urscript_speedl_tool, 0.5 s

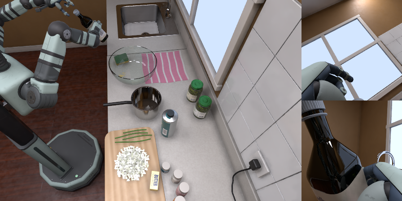R -373 730 1104, -50 50 71, 53 -47 71, 63, tips 12 5 105, 17 81 106, 2 79 106, -11 77 102. L -457 588 1059, 76 56 -34, -61 79 -7, 40, tips 13 -3 104, 13 -76 105, 5 -37 62, -8 -34 55. Camera 965, 1 81 58, 100 -1 0

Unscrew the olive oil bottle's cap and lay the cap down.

speedl(in_tool([0.001, 0.002, 0.002, 0.33, -0.01, -0.17]), a=5) # right
rq_move(104) # right
set_thumb([0.000, 0.000, 0.000]) # right
set_index([0.000, 0.000, 0.000]) # right
set_middle([0.000, 0.000, 0.000]) # right
set_ring([0.000, 0.000, 0.000]) # right
speedl(in_tool([0.008, -0.016, 0.001, -0.69, -0.41, 0.73]), a=5) # left
rq_move(128) # left
set_thumb([0.000, 0.000, 0.000]) # left
set_index([0.000, 0.000, 0.000]) # left
set_middle([0.000, 0.000, 0.000]) # left
set_ring([0.000, 0.000, 0.000]) # left
